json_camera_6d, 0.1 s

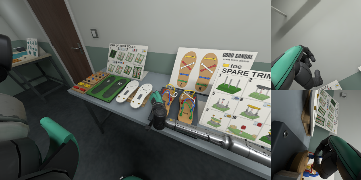R 161 56 562, 69 -5 72, -59 -61 52, 0, tips 14 38 106, 19 53 109, 7 45 63, -10 43 56, -22 42 51. L -18 -355 223, 39 7 92, -26 97 4, 15, tips 17 -26 106, 17 -68 108, 7 -43 74, -10 -40 66, -21 -39 59. Base. Head 28 33. Camera 464, -5 -77 -63
{"right": {"position": [0.161, 0.056, 0.562], "rotation": [-0.419, 0.789, 0.449, -0.592, -0.612, 0.523], "gripper": 0.000, "thumb": [0.014, 0.038, 0.106], "index": [0.019, 0.053, 0.109], "middle": [0.007, 0.045, 0.063], "ring": [-0.010, 0.043, 0.056], "little": [-0.022, 0.042, 0.051]}, "left": {"position": [-0.018, -0.355, 0.223], "rotation": [0.885, 0.254, -0.390, -0.259, 0.965, 0.040], "gripper": 0.015, "thumb": [0.017, -0.026, 0.106], "index": [0.017, -0.068, 0.108], "middle": [0.007, -0.043, 0.074], "ring": [-0.010, -0.040, 0.066], "little": [-0.021, -0.039, 0.059]}, "base": [0.000, 0.000, 0.000], "head": [0.481, 0.579]}

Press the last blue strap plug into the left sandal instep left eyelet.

{"right": {"position": [0.163, 0.064, 0.568], "rotation": [-0.419, 0.791, 0.446, -0.591, -0.610, 0.527], "gripper": 0.001, "thumb": [0.020, 0.056, 0.095], "index": [0.023, 0.034, 0.094], "middle": [0.007, 0.045, 0.063], "ring": [-0.010, 0.043, 0.056], "little": [-0.022, 0.042, 0.051]}, "left": {"position": [-0.017, -0.355, 0.224], "rotation": [0.885, 0.254, -0.390, -0.259, 0.965, 0.039], "gripper": 0.015, "thumb": [0.017, -0.026, 0.107], "index": [0.017, -0.068, 0.108], "middle": [0.007, -0.043, 0.074], "ring": [-0.010, -0.040, 0.066], "little": [-0.021, -0.039, 0.059]}, "base": [0.000, 0.000, 0.000], "head": [0.481, 0.579]}
